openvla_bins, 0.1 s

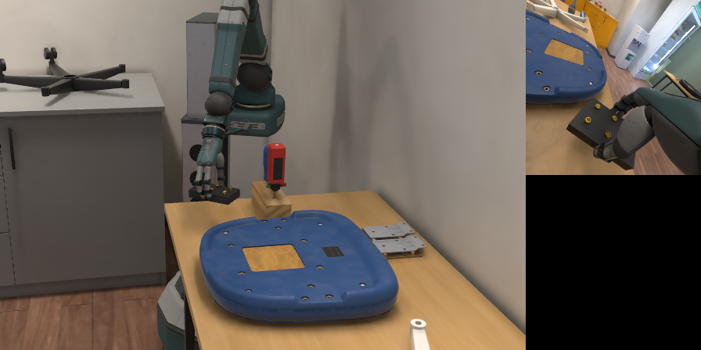R -132 38 1855, 11 96 26, -42 29 -86, 64, tips 14 7 124, 21 86 126, 4 87 125. Base. Camera 787, 3 -94 -34

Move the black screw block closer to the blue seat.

128 141 133 128 128 128 131 128 128 128 128 128 128 128 128 128 128 128 128
